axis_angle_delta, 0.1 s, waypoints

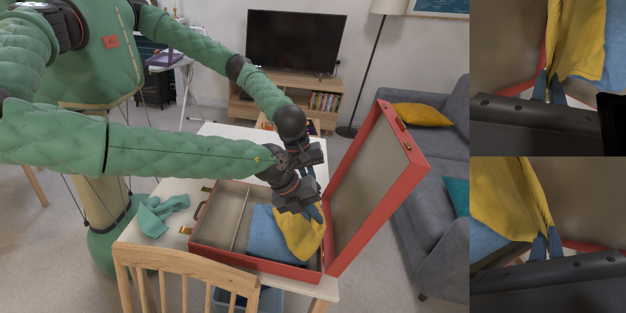R 928 -427 165, 66 3 -75, 75 -4 66, 7. L 916 -294 172, 45 -5 -89, -90 -2 -44, 7. Base. Camera 815 -924 668, -17 81 -57, 97 23 3

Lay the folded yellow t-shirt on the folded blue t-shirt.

right position: -0.3 -0.1 -1.1; rotation: -0.78 0.43 0.46 0.3; gripper: 0.4
left position: -0.3 0.0 -1.0; rotation: 0.53 0.79 0.32 0.3; gripper: 0.6
base: 0.0 0.0 0.0
